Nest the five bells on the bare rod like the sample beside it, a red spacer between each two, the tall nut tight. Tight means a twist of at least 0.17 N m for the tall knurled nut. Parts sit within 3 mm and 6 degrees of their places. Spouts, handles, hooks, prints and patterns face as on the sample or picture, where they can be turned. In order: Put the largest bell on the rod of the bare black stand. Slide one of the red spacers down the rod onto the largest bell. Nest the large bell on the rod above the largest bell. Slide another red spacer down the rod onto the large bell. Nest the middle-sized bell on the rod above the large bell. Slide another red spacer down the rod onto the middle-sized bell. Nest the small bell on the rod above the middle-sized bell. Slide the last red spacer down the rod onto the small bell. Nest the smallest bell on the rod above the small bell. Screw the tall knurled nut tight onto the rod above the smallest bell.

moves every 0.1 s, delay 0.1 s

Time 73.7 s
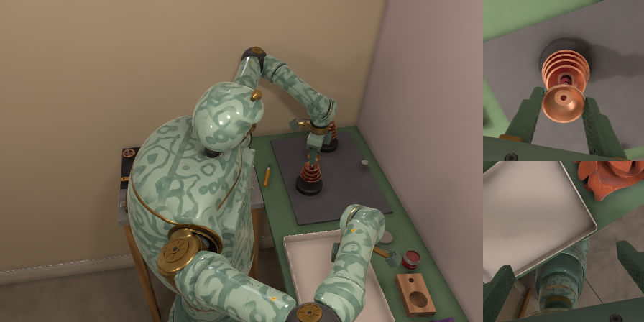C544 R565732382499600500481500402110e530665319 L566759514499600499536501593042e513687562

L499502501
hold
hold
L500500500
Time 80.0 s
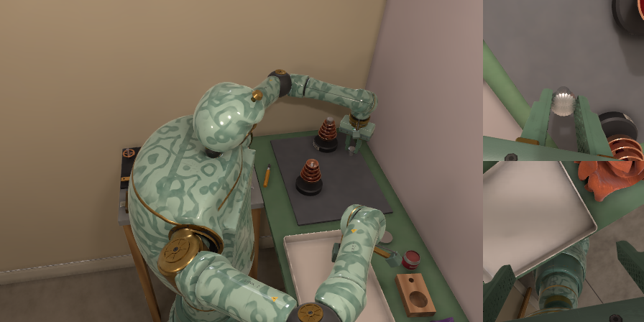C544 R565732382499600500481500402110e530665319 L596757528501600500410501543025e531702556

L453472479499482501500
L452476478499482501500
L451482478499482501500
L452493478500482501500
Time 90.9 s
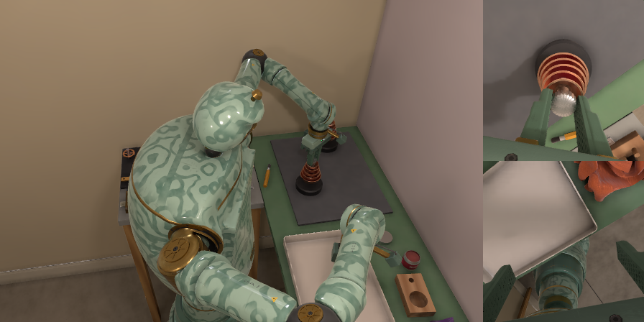C544 R565732382499600500481500402110e530666319 L565761515499600500429499429030e513689562

L499500500500479500500
L499499500500457500500
L499499500500445500500
L500500500500443500500
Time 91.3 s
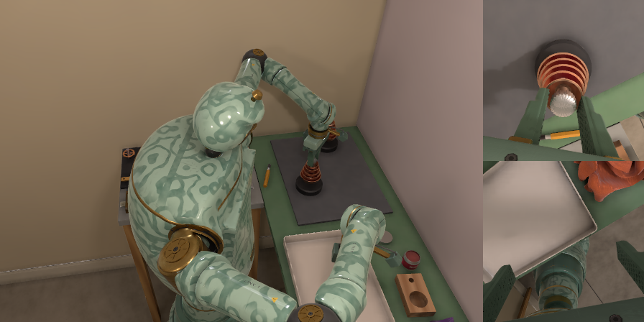C544 R565732382499600500481500402110e530666319 L565761515499600499463499407032e513689562

L500500500500443500500e499502501
L500500500500443500500
L500499499500443500500
L499499499500443500500
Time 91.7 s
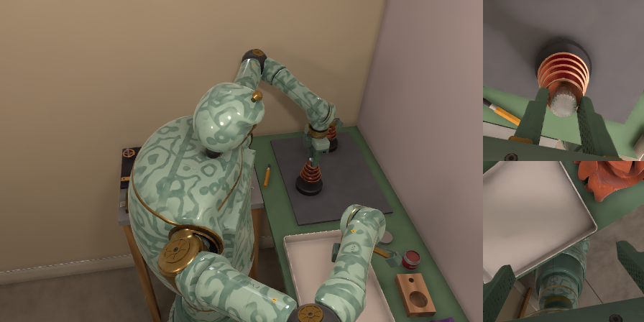C544 R565732382499600500481500402110e530666319 L565761514499600499553499415032e513689562

L499500500500443500500
L500500500500443500500
L500500500500443500500
L500499500500443500500
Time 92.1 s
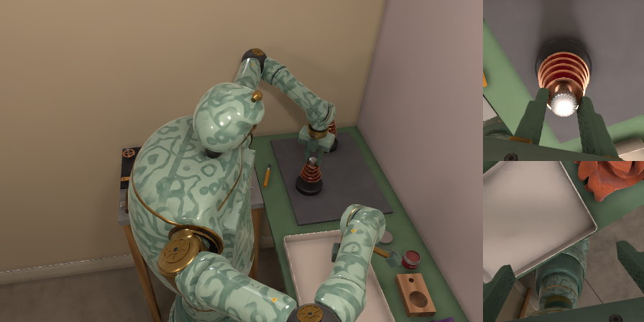C544 R565732382499600500481500402110e530666319 L565761514500600499598500482032e513689562

L500499500500443501500
L499500500500442501500
L500500500500442500500e500502501
L500500500500443500500
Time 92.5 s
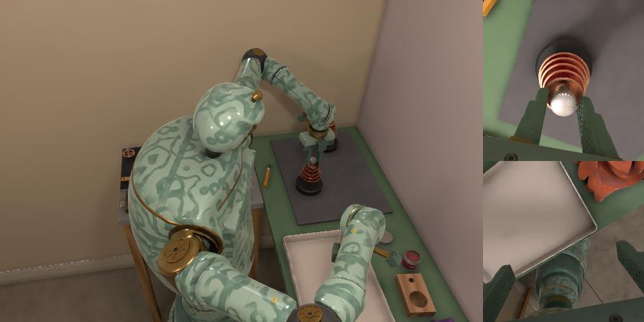C544 R565732382499600500481500402110e530666319 L565761514499600499585501553032e513689562

L500499500500443500500
L499500500500443500500
L499500500500443500500
L500499500500443500500
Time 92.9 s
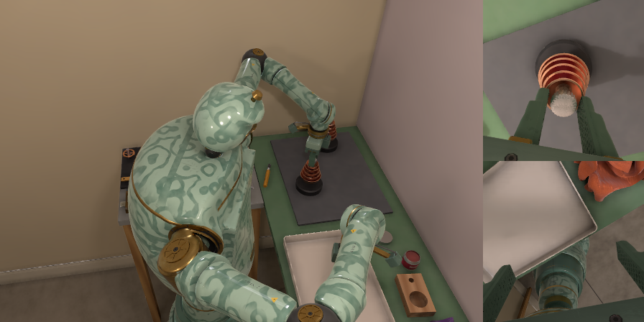C544 R565732382499600500481500402110e530666319 L565761515500600500518501598032e513689562

L500499500500443500500
L500500500500443500500
L499500500499443500500
L499499500499443500500e499503501
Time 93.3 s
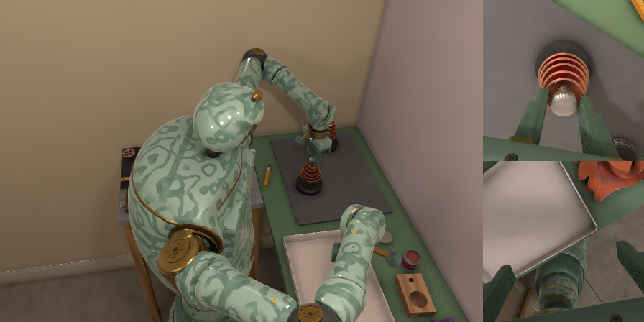C544 R565732382499600500481500402110e530666319 L565761515500600499431500573032e513688562

L499499500500443500500
L500499499500450500489
L500500499500489500500
L500500500500531500500
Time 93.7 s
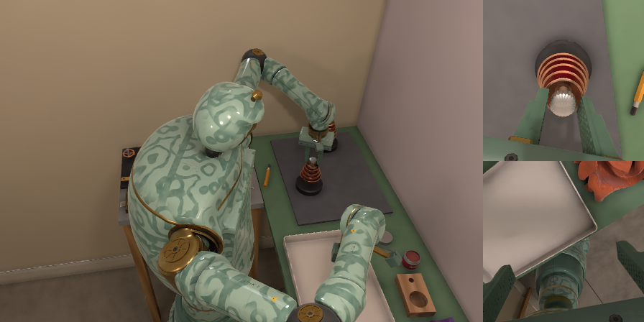C544 R565732382499600500481500402110e530666319 L565761514500600499402500519025e513689562

L500500500500553500500
L500500500500558500500
L500500500500558500500
L500500500500557499500
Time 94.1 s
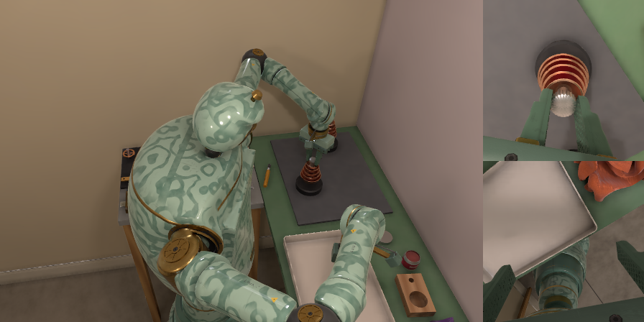C544 R565732382499600500481500402110e530666319 L565761514499600499441500581025e513689562

L500500500500557499500
L500500500500557500500
L500500500500557500500
L500500500500557500500
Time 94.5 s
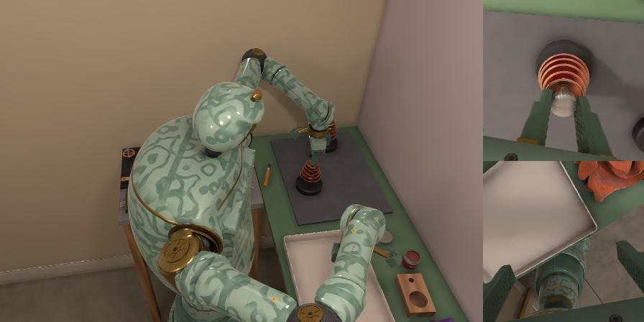C544 R565732382499600500481500402110e530666319 L565761515499600499520501598025e513689562

L500500499500558500500
L500500499500558499500
L500500499500557499500
L500500499500557500500
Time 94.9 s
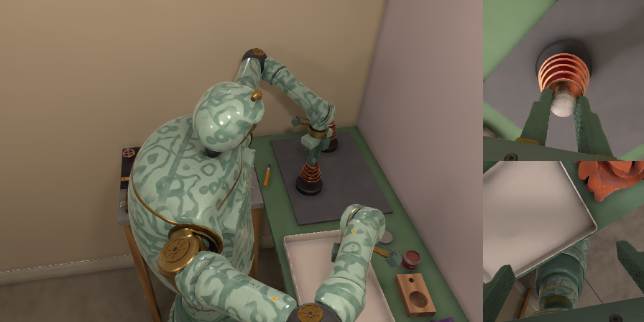C544 R565732382499600500481500402110e530666319 L565761515500600499586501551025e513689562

L500500499500557500500
L500500499500557500500
L500500499500557500500
L499500499500557500500
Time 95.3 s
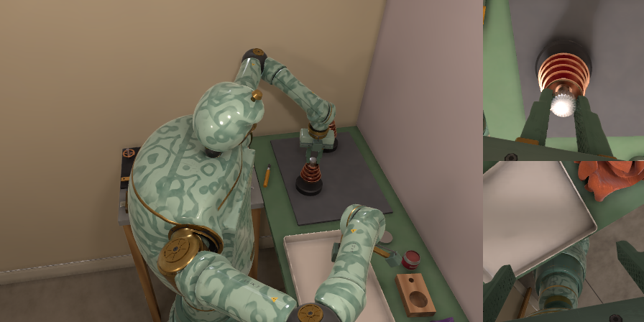C544 R565732382499600500481500402110e530666319 L565761515499600499592500461025e513689562

Re500500499 L499501499500557500500e498503500
L499501499499558500500
L499501499499558500500
L499501499500557500500
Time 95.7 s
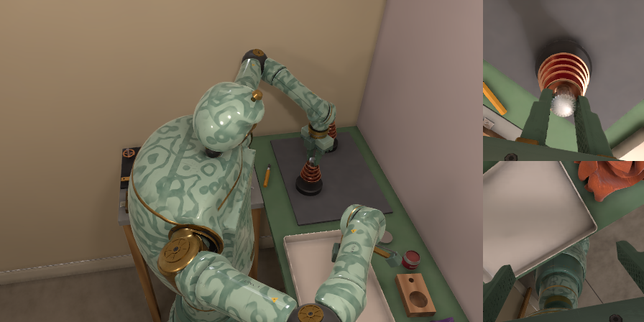C544 R565732382499600500481500402110e530666319 L565761515499600499542500409025e513689562

L499501499500557500500
L499501499499557500500
L499501500499558500500
L499501500499550500510
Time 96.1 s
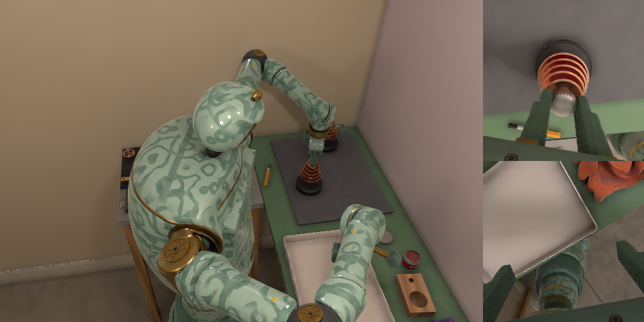C544 R565732382499600500481500402110e530666319 L565761515499600500462499408025e513689562

L499501500500511500507
L500500500500469500500
L500499500500447500500
L499499500500443500500
